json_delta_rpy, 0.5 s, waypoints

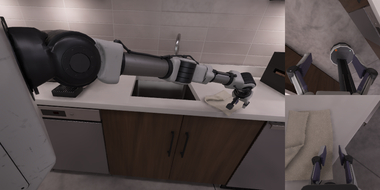R -127 -1017 54, -2 -64 -77, -99 10 -5, 32. L 680 247 329, 0 0 -100, 0 -100 0, 96. Camera -233 -177 448, 64 -58 -50, -66 -75 4

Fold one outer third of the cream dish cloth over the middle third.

{"right": {"position": {"x": 195.6, "y": -16.6, "z": 2.7}, "rotation": {"roll": 10.7, "pitch": 8.7, "yaw": 5.0}, "grip": 0.32}, "left": {"position": {"x": 0.0, "y": -0.1, "z": -0.1}}}
